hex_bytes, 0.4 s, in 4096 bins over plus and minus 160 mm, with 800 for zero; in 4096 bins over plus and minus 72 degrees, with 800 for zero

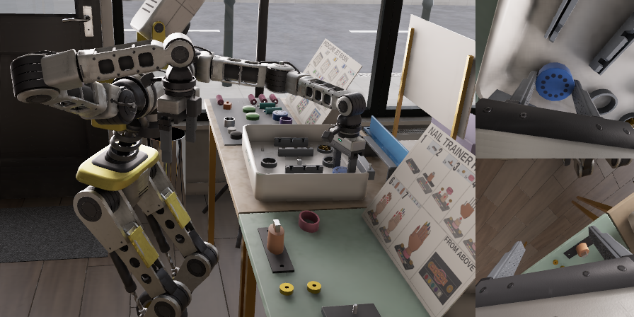R -109 475 1092, 0 100 0, 34 0 94, 110. L 331 693 1440, 0 100 0, -42 0 91, 58. Base. Camera 740, 2 42 91, 100 -4 0

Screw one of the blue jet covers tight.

8008008008008008000007FE7FD7F68057FED54819800800800
